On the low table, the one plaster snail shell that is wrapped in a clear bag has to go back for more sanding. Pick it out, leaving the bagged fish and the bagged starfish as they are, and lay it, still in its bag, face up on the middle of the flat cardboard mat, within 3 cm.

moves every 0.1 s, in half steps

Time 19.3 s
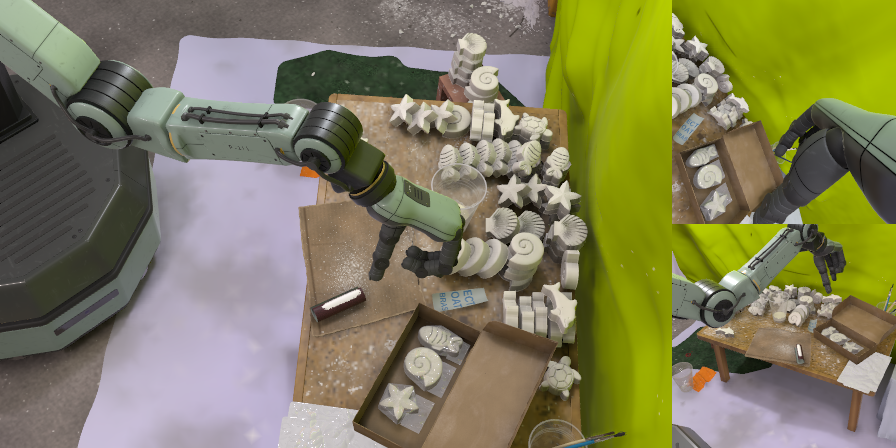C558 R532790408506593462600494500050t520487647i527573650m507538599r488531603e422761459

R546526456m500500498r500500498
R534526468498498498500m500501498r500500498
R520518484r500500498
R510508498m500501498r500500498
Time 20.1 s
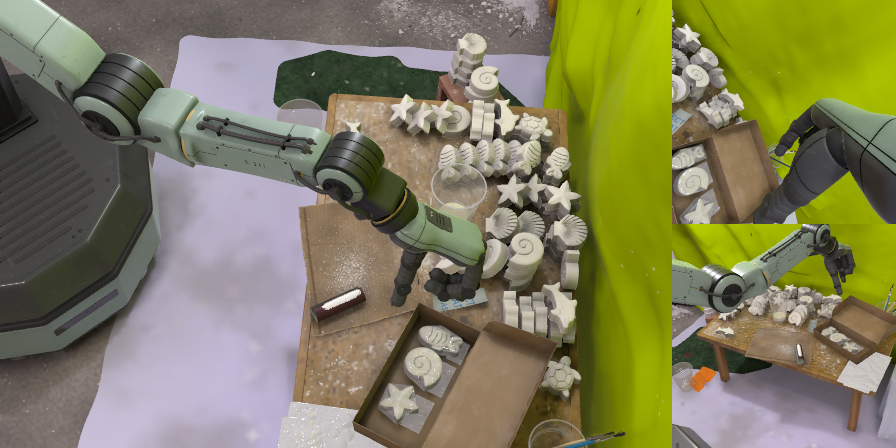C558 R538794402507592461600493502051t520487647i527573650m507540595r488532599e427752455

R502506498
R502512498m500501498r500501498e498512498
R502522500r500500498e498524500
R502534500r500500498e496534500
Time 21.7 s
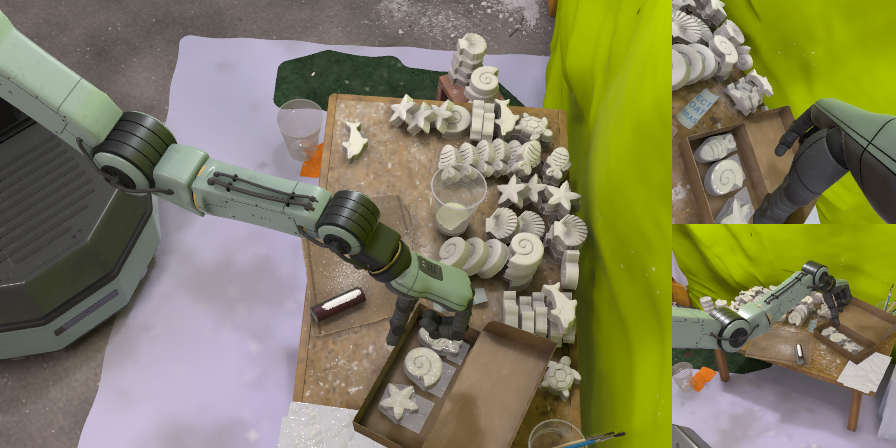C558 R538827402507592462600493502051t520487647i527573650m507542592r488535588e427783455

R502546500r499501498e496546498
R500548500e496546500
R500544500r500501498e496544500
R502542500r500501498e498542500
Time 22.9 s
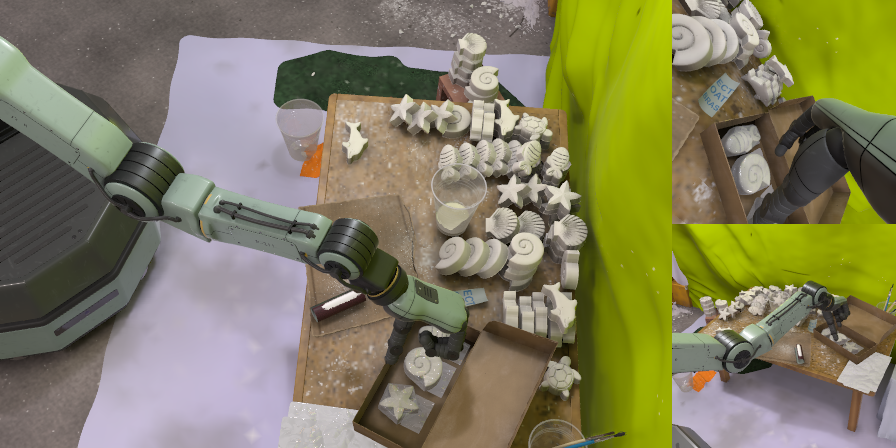C558 R539844402507592462600493502051t520487647i527573650m507542592r488539581e427802455

hold
R508506502496498500500
R514510504492498500500
R512518504490498500500
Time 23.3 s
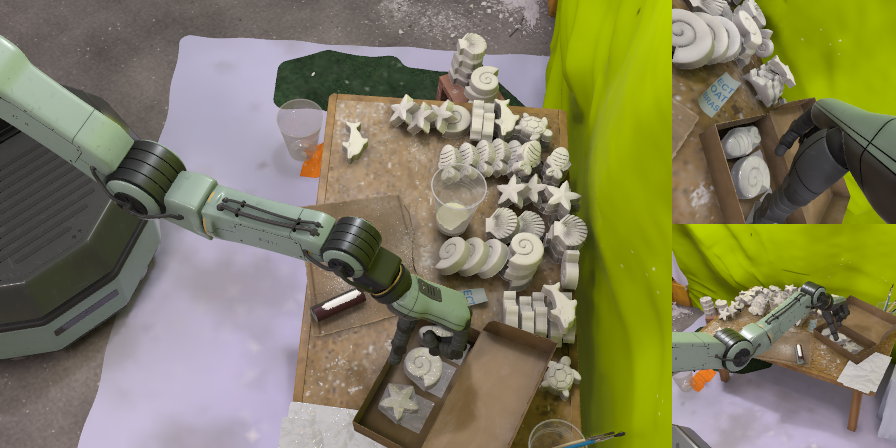C558 R540845403507591458600493503051t520487647i527573650m507542592r488539581e428801456

R506526502490498500500
R504530502
R502530500
R500528500
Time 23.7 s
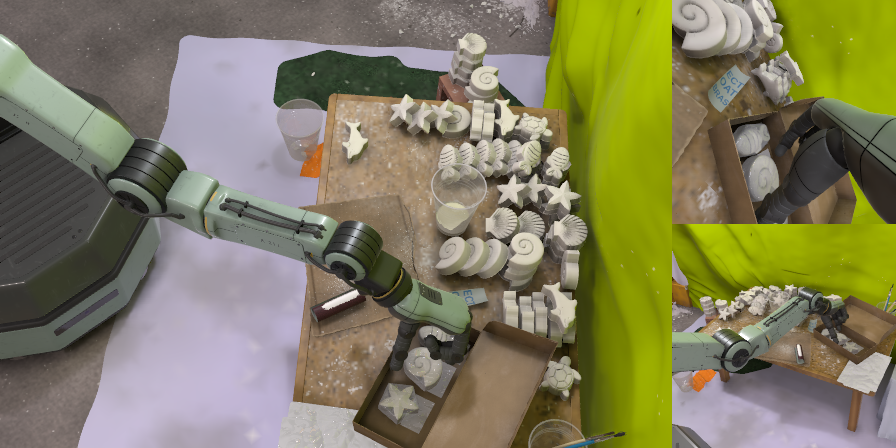C558 R541851403508589455600494504051t520487647i527573650m507542592r488539581e428802457

R500524500
R502520500
R502516498
R502510498
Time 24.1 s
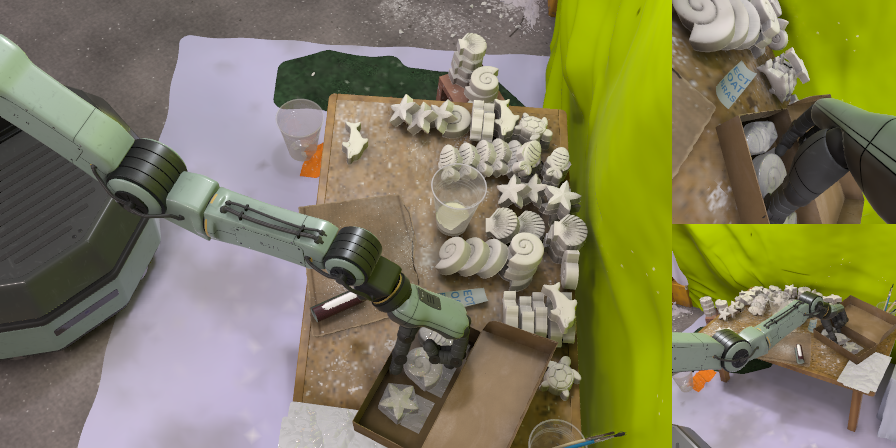C558 R541854402508589455600493504051t520487647i527573650m507542592r488539581e428802457

hold
hold
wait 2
R502506502
hold
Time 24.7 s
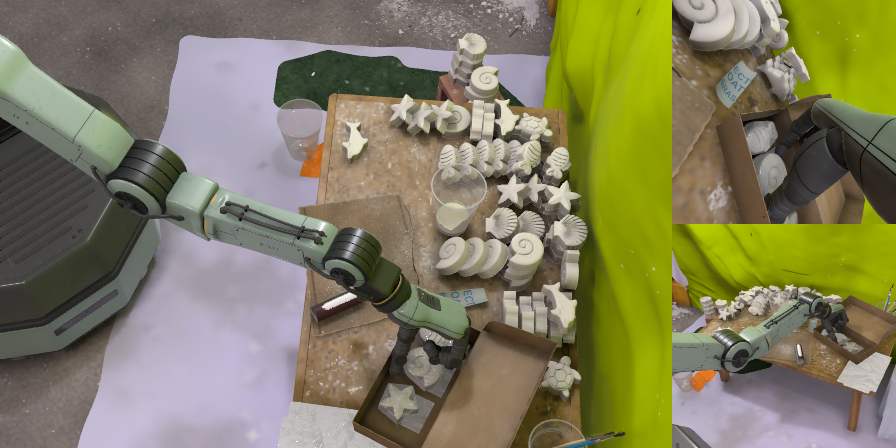C558 R541855403508589455600493504051t520487647i527573650m507542592r488539581e428802457

hold
hold
Rt501501500i501493498
hold
Rt501502500i500493498
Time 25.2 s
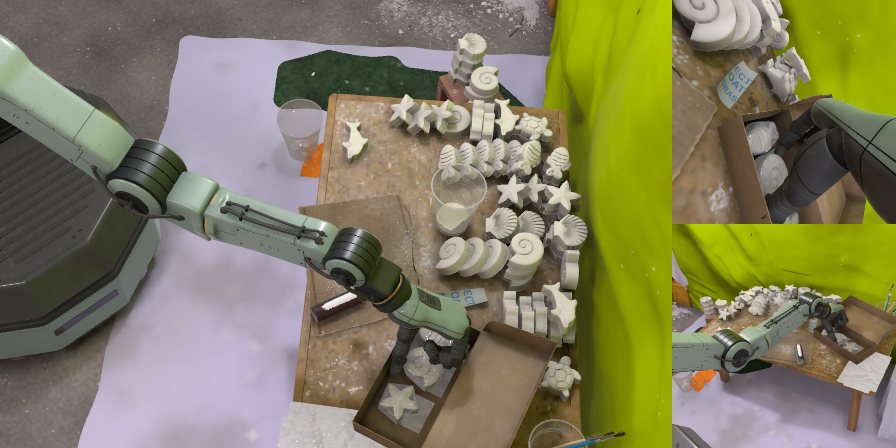C558 R541855403508589455600493504049t520488648i528570649m507542592r488539581e428802457

Rt501505501i499493498
Rt498504500i499493497
Rt498505500
Ri500494497
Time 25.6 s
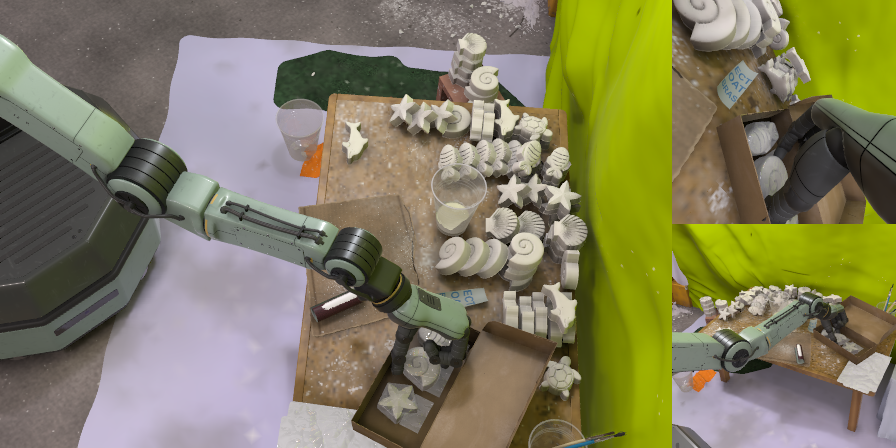C558 R541855403508589455600493504045t519489647i527564647m507542592r488539581e428802457

Rt500509501
Rt501514502
Rt501517502
Rt501517502
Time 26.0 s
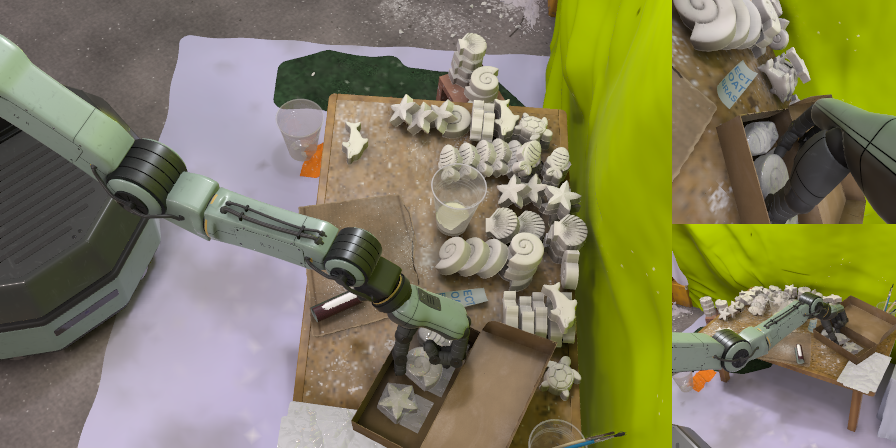C558 R541855403508589455600493504041t519495648i528568648m507542592r488539581e428802457

hold
R500502500500500500500
R500494500
R500484500
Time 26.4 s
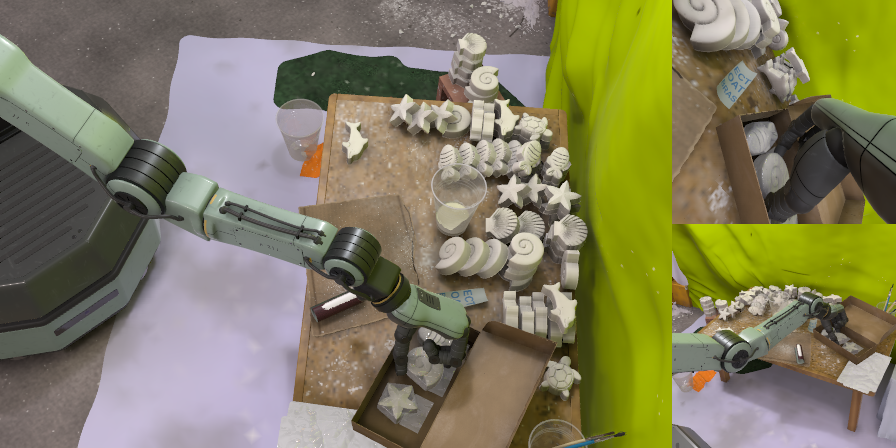C558 R541854403508589455600493504040t518496648i528569649m507542592r488539581e427803457

R502472500
R502466502
R500458502
R500454504
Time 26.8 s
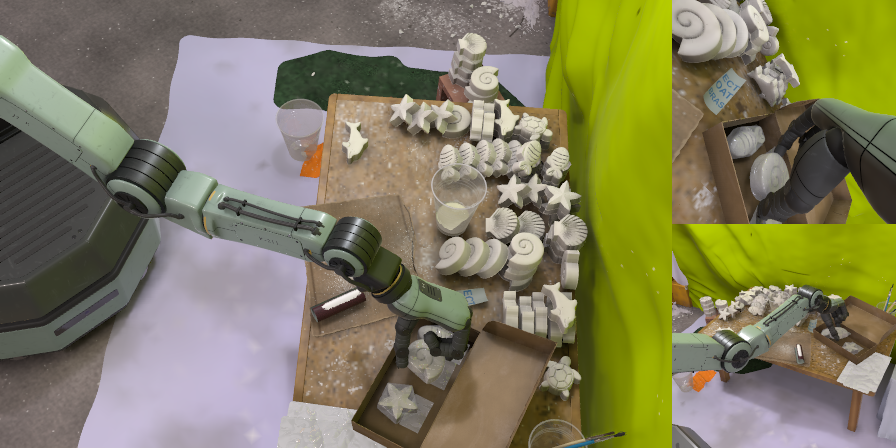C558 R541846403508589455600493504040t518496648i528569649m507542592r488539581e428803457

R498454506
R498462506
R498480504
hold
